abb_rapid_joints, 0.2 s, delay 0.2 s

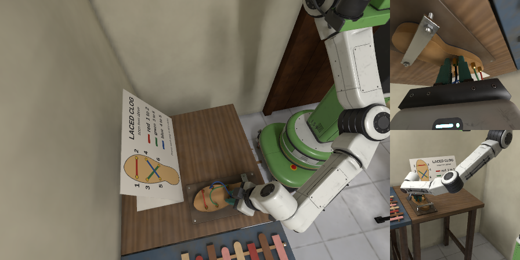R joints -105 55 93 69 -87 -65 75, 668 382 57, 40 -28 -87, 56 83 -1, 20. Torso joints 559. Base. Camera 772 520 790, -2 -53 -85, -98 16 -7
MoveAbsJ [-104.5,55.0,93.3,68.9,-86.5,-65.5,74.5], vmax, fine, tool0;
g_MoveTo 19.9;
Set_torso [559.0];
Set_base [0.0,0.0,0.0];

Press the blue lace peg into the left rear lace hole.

MoveAbsJ [-104.1,58.7,95.0,72.1,-82.5,-67.2,68.2], vmax, fine, tool0;
g_MoveTo 18.3;
Set_base [0.1,0.1,0.0];
